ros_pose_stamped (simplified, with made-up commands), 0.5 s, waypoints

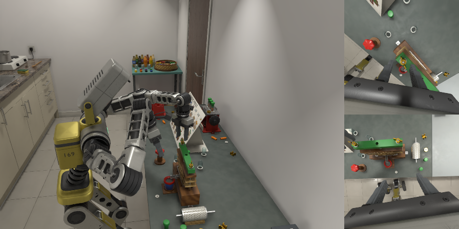R 295 -271 335, 30 0 -96, 0 -100 0, 78. L 481 -81 252, 1 0 -100, 41 -91 0, 44. Base. Camera 54 -1115 911, 30 85 -43, 94 -33 2
right_pose: {position: {x: 0.2953, y: -0.2708, z: 0.3353}, orientation: {x: 0.989, y: 0.000, z: 0.149, w: 0.002}}
right_gripper: {position: 0.0777}
left_pose: {position: {x: 0.4808, y: -0.0806, z: 0.2517}, orientation: {x: -0.978, y: -0.210, z: -0.004, w: 0.002}}
left_gripper: {position: 0.0439}
base: {forward: 0.0000, left: 0.0000, turn_left: 0.000}

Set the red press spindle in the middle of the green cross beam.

right_pose: {position: {x: 0.3019, y: -0.2519, z: 0.3253}, orientation: {x: 0.989, y: -0.001, z: 0.150, w: 0.002}}
left_pose: {position: {x: 0.4439, y: -0.0042, z: 0.2817}, orientation: {x: -0.986, y: -0.164, z: -0.037, w: 0.008}}
